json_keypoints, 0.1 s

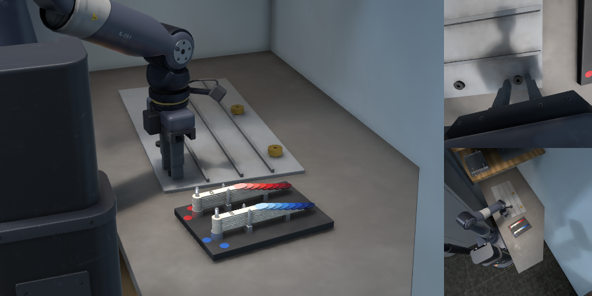R 188 -245 803, 0 0 -100, -99 -14 0, 33. Base. Camera -954 25 1402, 86 -27 -43, -31 -95 -1
{"arm": {"points": [187.9, -245.1, 922.6, 214.2, -241.3, 802.6, 161.7, -248.5, 802.6]}, "base": [0.0, 0.0, 0.000]}

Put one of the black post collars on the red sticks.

{"arm": {"points": [187.8, -245.1, 922.4, 197.8, -243.4, 802.4, 178.0, -246.1, 802.4]}, "base": [0.1, 0.0, 0.000]}
